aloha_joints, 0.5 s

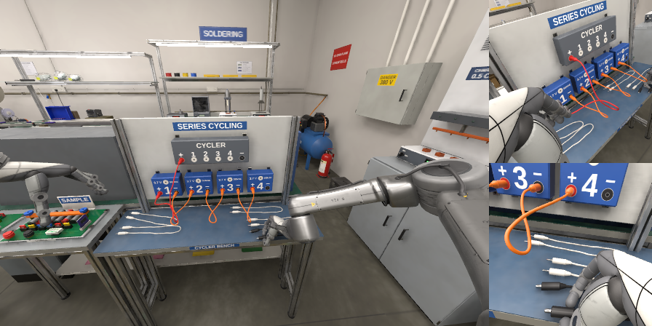R joints 83 59 -101 109 -146 37 -58, 617 -125 763, 6 47 -88, 99 -15 -1, 6, tips 16 29 124, 21 56 120, 7 47 74, -11 43 65. L joints 33 109 -19 118 125 -53 13, 510 401 1060, -12 -32 -94, -94 34 0, 104, tips 9 10 133, 25 -112 135, 6 -113 135, -11 -113 131. Torso joints 610. Base. Camera 142 -5 1341, 90 -7 -44, -8 -100 0
[0.573, 1.903, -0.334, 2.058, 2.180, -0.932, 0.227, 1.00, 0.009, 0.010, 0.133, 0.025, -0.112, 0.135, 0.006, -0.113, 0.135, -0.011, -0.113, 0.131, 1.445, 1.021, -1.760, 1.896, -2.548, 0.644, -1.019, 0.06, 0.016, 0.029, 0.124, 0.021, 0.056, 0.120, 0.007, 0.047, 0.074, -0.011, 0.043, 0.065, 0.610, 0.000, 0.000, 0.000]

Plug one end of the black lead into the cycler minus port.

[0.577, 1.894, -0.332, 2.056, 2.171, -0.940, 0.235, 1.00, 0.009, 0.010, 0.133, 0.025, -0.112, 0.135, 0.006, -0.113, 0.135, -0.011, -0.113, 0.131, 1.437, 1.024, -1.750, 1.890, -2.574, 0.662, -1.012, 0.00, 0.016, 0.031, 0.124, 0.021, 0.055, 0.119, 0.007, 0.047, 0.072, -0.011, 0.043, 0.064, 0.609, 0.000, 0.000, 0.000]
